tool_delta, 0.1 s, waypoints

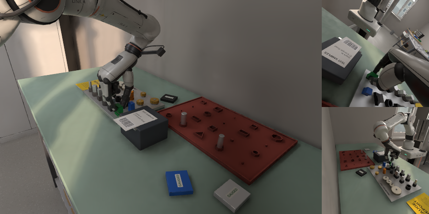R -146 338 649, -1 100 0, -80 -1 -60, 2, tips 22 50 176, 23 81 177, 9 65 89, -14 61 80, -31 59 72. Base. Camera 394, 2 46 89, 100 -3 0

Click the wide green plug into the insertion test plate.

R500500514499501499498t504523492i504478491m500500500r499500500l501500500 B500500500
